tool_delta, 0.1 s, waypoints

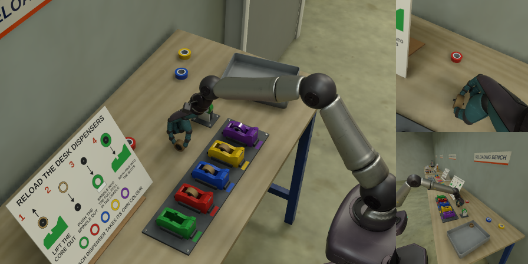R -57 1408 1329, 1 93 -36, -85 20 49, 17, tips 15 26 124, 15 70 125, 6 45 63, -10 43 56, -22 41 51. Base. Camera 1440, 0 72 70, 100 0 0

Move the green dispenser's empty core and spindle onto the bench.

R500500500500500500506t500495500i500504500m500500500r500500500l500500500 B500500500
